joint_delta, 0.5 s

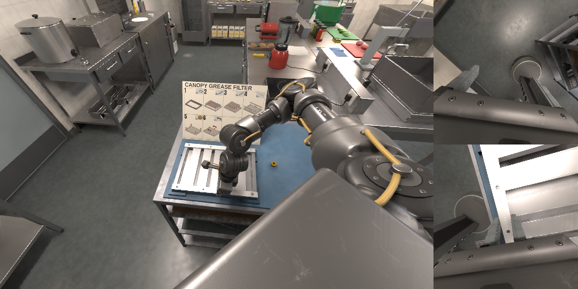R joints 75 47 -109 127 -60 -32 -66, 378 -243 55, 14 15 -98, 75 -66 1, 23. L joints -28 125 23 116 -67 23 136, 418 475 325, 0 0 -100, 0 -100 0, 110. Torso joints 905. Base. Head -35 48. Camera 115 -45 699, 55 -38 -74, -57 -82 0

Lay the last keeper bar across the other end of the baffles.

R500499500499499501500511 B500500500
